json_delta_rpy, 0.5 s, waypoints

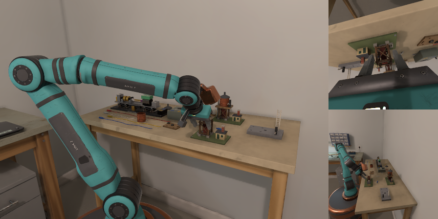R 372 -166 66, 60 15 -78, -24 97 0, 52. Camera -340 -675 396, 67 69 -28, 71 -70 -3

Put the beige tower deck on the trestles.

{"arm": {"position": {"x": -31.6, "y": 38.6, "z": 22.6}, "rotation": {"roll": -0.5, "pitch": 1.2, "yaw": 19.0}, "grip": 0.50}}
